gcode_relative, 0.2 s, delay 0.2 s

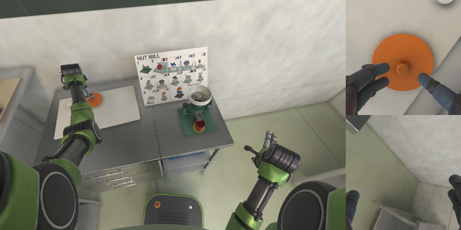R 388 -390 107, 69 -38 -62, 55 -30 78, 126, tips 0 -75 146, 12 74 147, -12 74 147. L 677 562 71, 0 0 -100, 73 69 0, 41, tips 0 30 145, 12 -28 146, -12 -28 146. Base. Camera 103 6 778, 54 4 -84, 7 -100 0

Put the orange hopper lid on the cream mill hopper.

T2 G91 G1 X0.4 Y0.3 Z-11.6 A-0.1 B-0.4 C0.5 S40.2
